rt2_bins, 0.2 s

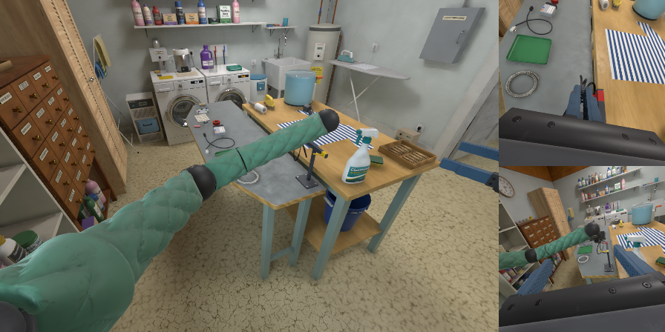R 657 -289 1251, 58 81 -7, 81 -59 -3, 110. L 1042 67 1046, 62 42 -66, 56 -83 0, 7. Camera 148 23 1509, 77 25 -59, 31 -95 -1

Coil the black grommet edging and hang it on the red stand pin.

0 128 128 128 128 128 128 0 134 121 123 128 128 128 255
